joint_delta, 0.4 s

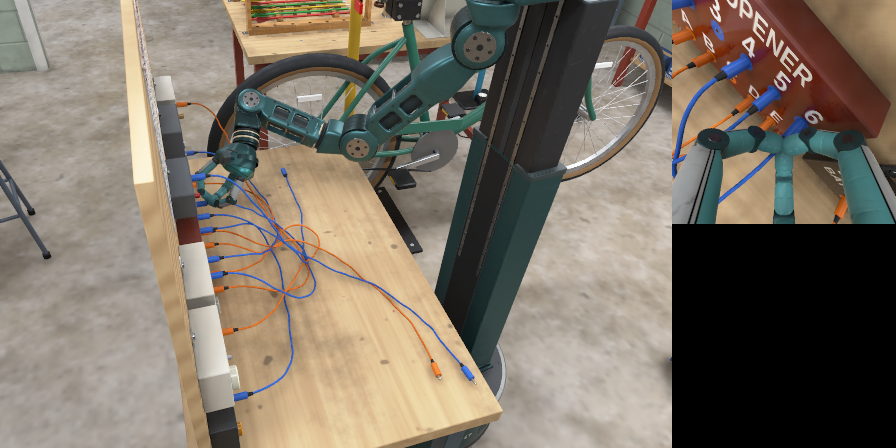R joints 31 33 76 59 -105 45, 629 -140 125, 69 17 -71, 25 -97 2, 0, tips 0 -10 138, 5 3 135, -9 5 138. Torso joints 726. Base. Camera 796 858 938, -33 -67 -66, -91 41 5

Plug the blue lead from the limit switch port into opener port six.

R501499501500498501517t500492499i509505501m494503498
